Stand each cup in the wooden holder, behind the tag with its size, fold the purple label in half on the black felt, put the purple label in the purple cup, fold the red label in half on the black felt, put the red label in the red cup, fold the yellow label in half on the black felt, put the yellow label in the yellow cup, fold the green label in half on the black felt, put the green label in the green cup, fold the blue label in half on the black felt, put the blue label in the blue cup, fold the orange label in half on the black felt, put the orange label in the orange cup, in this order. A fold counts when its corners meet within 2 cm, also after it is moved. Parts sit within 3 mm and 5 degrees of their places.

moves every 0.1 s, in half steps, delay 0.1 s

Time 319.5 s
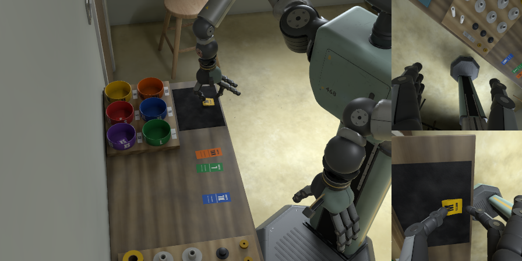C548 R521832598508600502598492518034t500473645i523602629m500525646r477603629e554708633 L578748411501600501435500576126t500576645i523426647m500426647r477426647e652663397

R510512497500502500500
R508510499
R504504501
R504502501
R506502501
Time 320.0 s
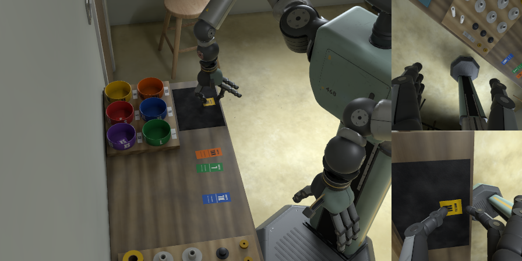C548 R522834597508600502598492517034t500473645i523602629m500525646r477603629e553708633 L578748411501600501435500576126t500576645i523426647m500426647r477426647e652663397

R514504502499500504500
R526504504497500506500t500501500
R540506505497500510500
R545506508498500514500
R549508509498500518500
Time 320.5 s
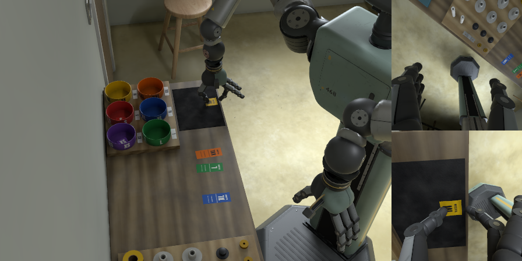C548 R526834598502600500598498517035t500472645i523602629m500525646r477603629e558706634 L578749411501600501435500576126t500576645i523426647m500426647r477426647e652663397

R543510508497500522500t500503499
R536512505495500523500
R524512503494500525500
R518510502494500525500t500504500
R514508504497500524500
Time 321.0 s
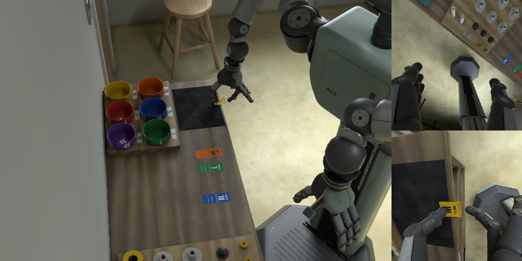C548 R534837599479598496596522517035t500471645i523602629m500525646r477603629e577703637 L578748411500600501435500576126t500576645i523426647m500426647r477426647e651663397

R510508503497500522500t500505500
R508508503497500520500
R506506503498500512500
hold
R504502501
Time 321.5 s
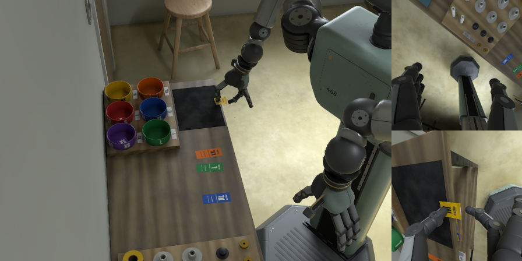C548 R535838600463593494591537516034t500473645i523602629m500525646r477603629e587706638 L578748411500600501435500576126t500576645i523426647m500426647r477426647e651663397

Rt500504499
Rt500503499m500499500
R502502502t500501499m500495500
R501502504t500501500e478492501
R500502502500500498500t500501500m500495500e470492500
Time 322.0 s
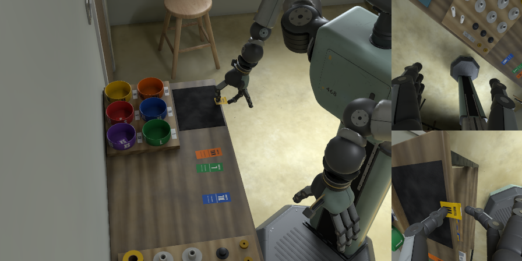C548 R535838600463593494591537516031t500473645i523602629m500522646r477603629e587706638 L578748411500600501435500576126t500576645i523426647m500426647r477426647e651663397

R500502498t500499500m500495500e472492500
R498502498m500495500
R498500498m500495500
R498500500501500496500m500495500
R500498500501500494500m500495500
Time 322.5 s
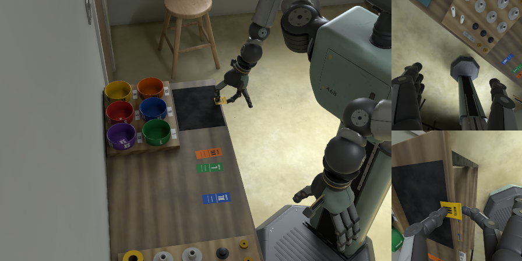C548 R535838599464593494592537516024t500473644i523602629m500515647r477603629e582705638 L578749411500600501435500576126t500576645i523426647m500426647r477426647e651663397

R500498500501500492500m500495500
R498498500501500490500m500495500
R498496500501500490500m500495500
R498498500501500490500m500495500
R498498498501500490500m500495500
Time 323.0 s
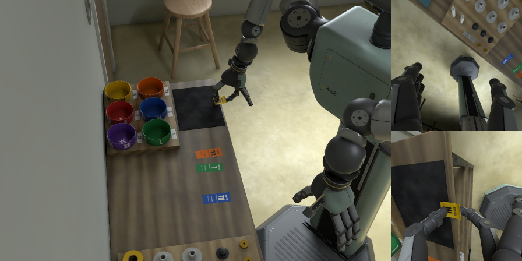C548 R534837599472596495595528516016t500473644i523602629m500507647r477603629e576702637 L578748411500600501435500576126t500576645i523426647m500426647r477426647e651663397

R500498500501500490500m500495500
R500498500501498492500m500495500
R502498500501498494500t500502500m500497498r500499501
R502496500501500496500t500506499i500497503m500492496r500496503
R502492500501500496500t500509498i500494505m500489494r500494505
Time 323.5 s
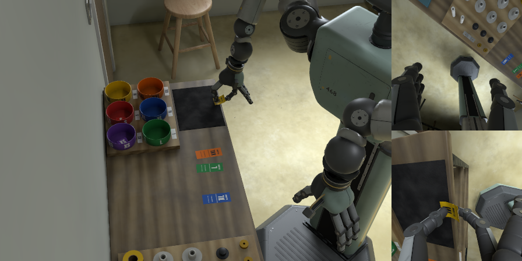C548 R534837599478597496596522517010t500473644i523602629m500501646r477602629e572701636 L578749411501600501435500576126t500576645i523426647m500426647r477426647e651663397

R502488500t500508498i500494505r500494505
R502486500500500498500t500506499i500494505m500494497r500494505
Rt500506499i500494505m500494498r500494505
R502496498i500493505r500493505
Ri500494504r500493504
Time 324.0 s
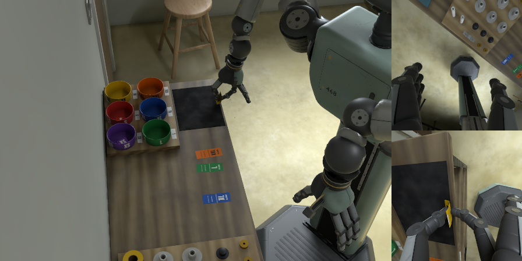C548 R534834599480598496596520517000t500478644i523593637m500495643r477592637e572699635 L578748411500600501435500576126t500576645i523426647m500426647r477426647e651663397

Rt500507498m500493496r500493504
Ri500495503r500493504
Ri500495503r500493504
Ri500495503r500493503
R500498498
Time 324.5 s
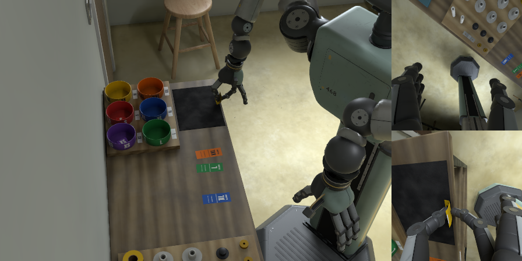C548 R534834599480598496596520517000t500478644i523585642m500495643r477581644e572699635 L578748411500600501435500576126t500576645i523426647m500426647r477426647e651663397

Ri500498501r500496502
hold
Ri500498501
hold
R500486500500504500500
R494464501498508498500i500499500
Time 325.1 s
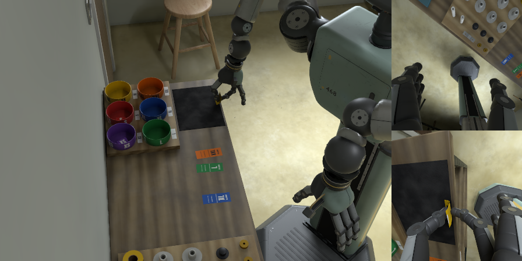C548 R533834599480598496596520517000t500478644i523582643m500495643r477577645e571699635 L578748411501600501435500576126t500576645i523426647m500426647r477426647e651663397

R476450501495516495500e517472494
R445446502489526494500i500499500
R421450501487532494500i500497501
R411454504487534492500
R407460501485534492500i500497501
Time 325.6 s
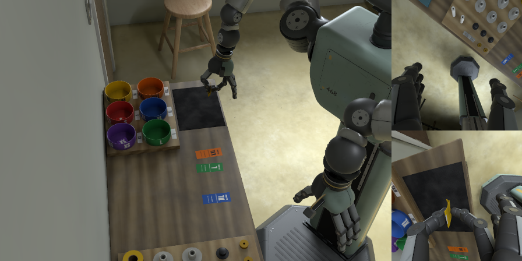C548 R522823599483598493598517498000t500478644i523580644m500495643r477577646e573693634 L579748411500600501435500576126t500576645i523426647m500426647r477426647e651663397

R407464501485534492500
R405472501487534494500e458528500
R405482501487534494500e450536499
R403490503487534494500e440538494
R401496502487534494500e435540489
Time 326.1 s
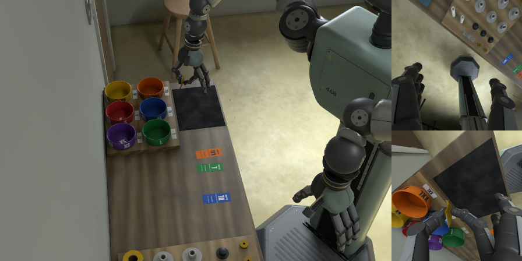C548 R493814599486598484592506462000t500478644i523577645m500495643r477577646e558700633 L578748411500600501435500576126t500576645i523426647m500426647r477426647e651663397

R401498500487534494500
R403498501487534494500
R403498501487534494500
R405498503487534492500
R403496503487534494500
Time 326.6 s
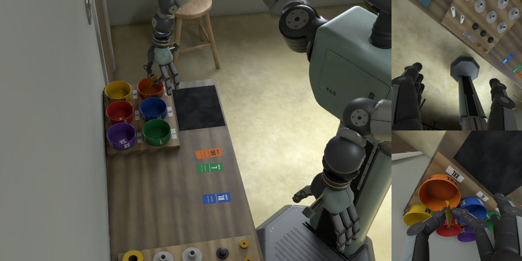C548 R466815600486596476575494434000t500478644i523577645m500495644r477577646e540711627 L578748411500600501435500576126t500576645i523426647m500426647r477426647e652663397

R403498503489534494500
R405502503489532494500
R409512502491526495500
R429526502494516497500
R462544501
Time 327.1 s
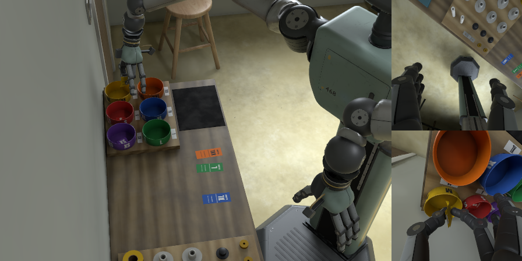C548 R442816600485594469555482418000t500478644i523577645m500495644r477577646e524721616 L578748411500600501435500576126t500576645i523426647m500426647r477426647e652663397

R486550502502502502500
R500546502
R504530503
R502512500
hold
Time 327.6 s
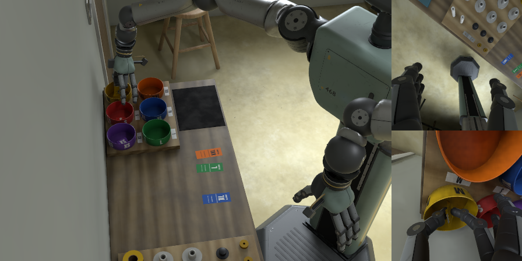C548 R436828600484594469553482417000t500478644i523577645m500495644r477577646e517729608 L578748411500600501435500576126t500576645i523426647m500426647r477426647e652663397

hold
hold
hold
hold
R506496501
hold
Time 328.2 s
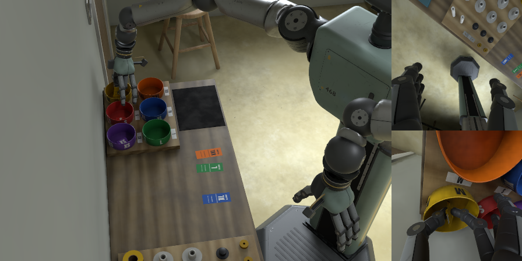C548 R436828600484594470553482417000t500478644i523577645m500495644r477577646e517730608 L578748411501600501435500576126t500576645i523426647m500426647r477426647e652663397

hold
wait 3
R502492498t500506498i500503499m500495497r500503499
R503486496t500503499i500511495m500507501r500512493
R503482496t500500501i500520488m500521503r500514492
R505478497t500498501i500518488m500524503r500519488
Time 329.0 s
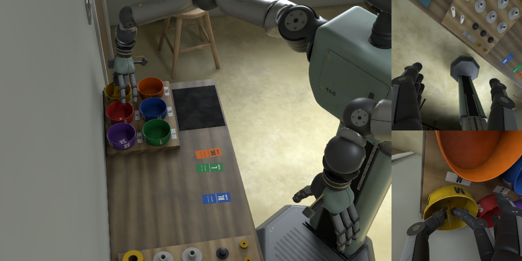C548 R436826600484594470553482417001t500480644i523584642m500499644r477584642e518728609 L578748411501600501435500576126t500576645i523426647m500426647r477426647e652663397

R505472497i500513491m500519502r500513491
R505468497i500508493r500510492
R507466495
R507464493
R506468497r500504497
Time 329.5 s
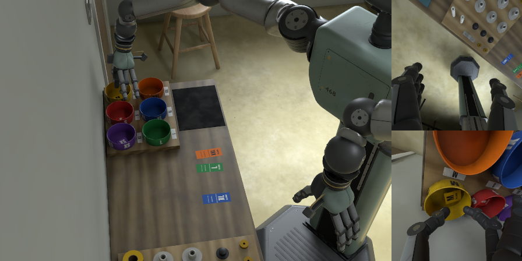C548 R437819598484594470553482417025t500478645i523601630m500521646r477600632e520725611 L578748411501600501435500576126t500576645i523426647m500426647r477426647e652663397

R504476499i500501500
R502486498
hold
hold
R504498501
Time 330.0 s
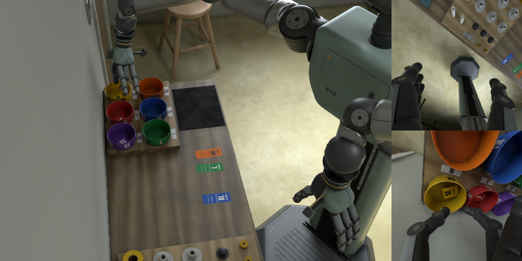C548 R437815598484594470553482417026t500477645i523603629m500521647r477603629e520724612 L578748411501600501435500576126t500576645i523426647m500426647r477426647e652663397

R508498497t500498500m500502500
R523496483t500495500m500505500
R539496465500496500500t500491500m500508500
R558496445504484501500t500489500m500511500
R572496431510472501500t500488500m500512500
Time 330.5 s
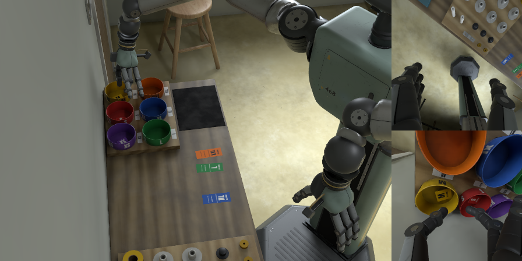C548 R442815593485594470555482418037t500472645i523603629m500527647r477603629e524722616 L578748411501600501435500576126t500576645i523426647m500426647r477426647e652663397

R577496424512466502500t500491500
R579498422510464501500e516492512
R579498422510466499500e509502507
R579496422510466499500
R579496424512464500500
